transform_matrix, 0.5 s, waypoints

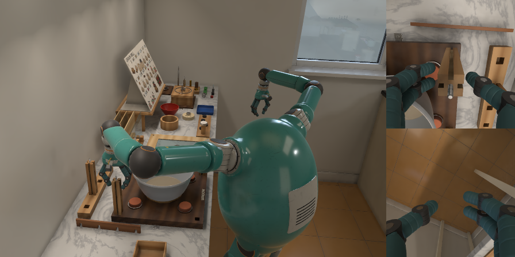R 444 -520 1003, 0 0 -100, 21 98 0, 34, tips 0 -26 145, 12 25 146, -12 25 146. L 301 496 1026, -2 -1 -100, 72 69 -2, 41, tips 0 30 145, 12 -29 147, -12 -29 146. Base. Camera -729 1004 1847, 67 -58 -46, -64 -77 3
right matrix: -0.978 0.208 0.005 0.444 0.208 0.978 -0.004 -0.520 -0.005 -0.002 -1.000 1.003; gripper: 0.034; thumb: 0.000 -0.026 0.145; index: 0.012 0.025 0.146; middle: -0.012 0.025 0.146
left matrix: -0.693 0.721 -0.016 0.301 0.721 0.693 -0.009 0.496 0.004 -0.018 -1.000 1.026; gripper: 0.041; thumb: 0.000 0.030 0.145; index: 0.012 -0.029 0.147; middle: -0.012 -0.029 0.146
base: 0.000 0.000 0.000

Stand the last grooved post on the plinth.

right matrix: -0.978 0.208 0.005 0.444 0.208 0.978 -0.003 -0.520 -0.005 -0.002 -1.000 1.003
left matrix: -0.693 0.720 -0.020 0.333 0.721 0.693 -0.024 0.502 -0.003 -0.031 -1.000 1.108; gripper: 0.051; thumb: 0.000 0.035 0.145; index: 0.012 -0.034 0.147; middle: -0.012 -0.034 0.146
